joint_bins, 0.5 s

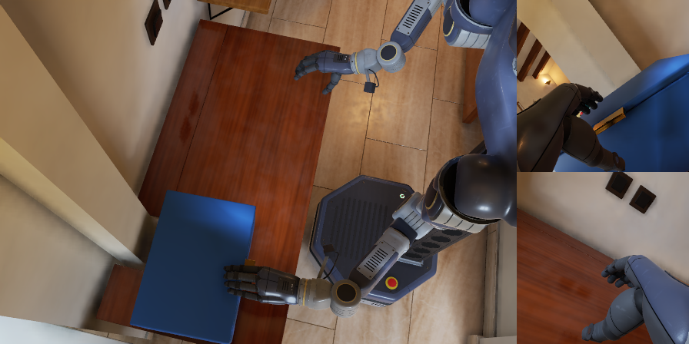R joints 82 71 -146 125 143 54 -64, 394 -203 95, 41 15 -90, 91 -7 40, 82, tips 15 -2 125, 21 97 125, 4 94 126, -13 93 123, -28 97 106. L joints 87 -9 -29 105 71 -58 -76, 449 394 138, 70 3 -71, -71 -3 -71, 91, tips 15 5 125, 21 -104 124, 4 -99 126, -12 -95 122, -27 -97 106. Torso joints 619. Base. Camera 401 558 1233, 7 -37 -93, -97 -23 2

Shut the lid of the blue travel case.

139 126 130 134 128 123 118 255 127 126 127 128 129 128 128 129 128 128 129 128 128 128 128 134 120 143 145 124 104 133 255 128 131 127 128 129 129 128 129 128 128 125 127 128 126 127 128 128 128 128
